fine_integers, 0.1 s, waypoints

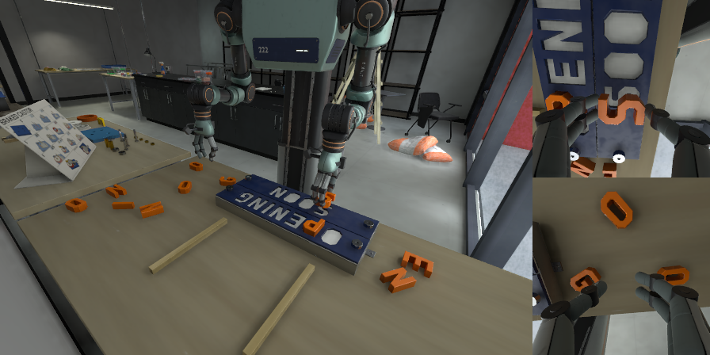R 239 -262 106, 1 0 -100, -17 -99 0, 38, tips 0 -28 145, 12 27 146, -12 27 146. L 263 231 97, 2 0 -100, -99 12 -2, 59, tips 0 39 145, 12 -37 147, -12 -37 147. Base. Camera 896 377 479, -77 -43 -46, -50 87 3
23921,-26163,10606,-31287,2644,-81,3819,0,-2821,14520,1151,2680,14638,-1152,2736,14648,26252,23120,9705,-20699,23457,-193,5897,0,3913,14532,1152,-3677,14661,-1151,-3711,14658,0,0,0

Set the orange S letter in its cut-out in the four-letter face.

23917,-26175,10618,-31275,2725,-76,3816,0,-2817,14525,1151,2685,14631,-1152,2677,14604,26161,23044,9472,-20631,23523,-185,4435,0,1910,14156,1151,-1995,14363,-1152,-2029,14363,-12,26,5
